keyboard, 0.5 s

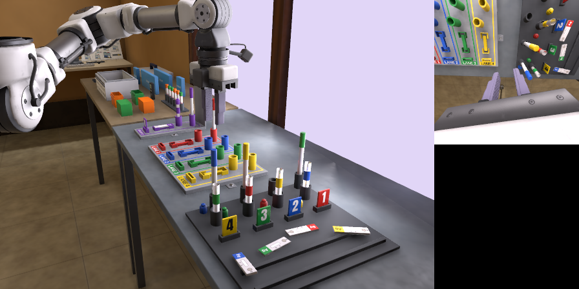R -10 231 762, 0 100 1, 66 1 -75, 30. Base. Camera 1239, 0 36 93, 100 1 0

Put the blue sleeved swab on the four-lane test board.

> d1 f22 s63
